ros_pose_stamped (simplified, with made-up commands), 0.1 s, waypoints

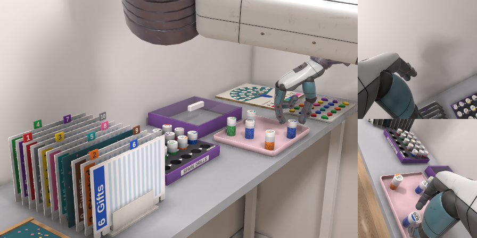R 642 -392 865, 0 0 -100, 82 58 0, 20, tips 21 30 153, 23 86 154, 9 55 93. L 831 66 1325, 0 0 -100, -100 0 0, 119, tips 22 14 152, 30 -130 154, 6 -130 154. Camera 145 890 1325, 54 -78 -33, -82 -57 0
right_pose: {position: {x: 0.6423, y: -0.3916, z: 0.8649}, orientation: {x: 0.459, y: 0.888, z: 0.000, w: 0.000}}
right_gripper: {position: 0.0197}
right_thumb: {thumb_x: 0.0213, thumb_y: 0.0302, thumb_z: 0.1528}
right_index: {index_x: 0.0225, index_y: 0.0861, index_z: 0.1544}
right_middle: {middle_x: 0.0086, middle_y: 0.0546, middle_z: 0.0926}
left_pose: {position: {x: 0.8312, y: 0.0655, z: 1.3252}, orientation: {x: -0.707, y: 0.707, z: 0.000, w: 0.000}}
left_gripper: {position: 0.1190}
left_thumb: {thumb_x: 0.0215, thumb_y: 0.0135, thumb_z: 0.1519}
left_index: {index_x: 0.0299, index_y: -0.1296, index_z: 0.1536}
left_middle: {middle_x: 0.0058, middle_y: -0.1302, middle_z: 0.1545}

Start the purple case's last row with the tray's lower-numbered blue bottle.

right_pose: {position: {x: 0.6425, y: -0.3915, z: 0.8569}, orientation: {x: 0.459, y: 0.888, z: 0.000, w: 0.001}}
right_gripper: {position: 0.0145}
right_thumb: {thumb_x: 0.0213, thumb_y: 0.0333, thumb_z: 0.1528}
right_index: {index_x: 0.0225, index_y: 0.0821, index_z: 0.1544}
right_middle: {middle_x: 0.0086, middle_y: 0.0547, middle_z: 0.0928}
left_pose: {position: {x: 0.8314, y: 0.0653, z: 1.3251}, orientation: {x: -0.707, y: 0.707, z: 0.000, w: 0.000}}
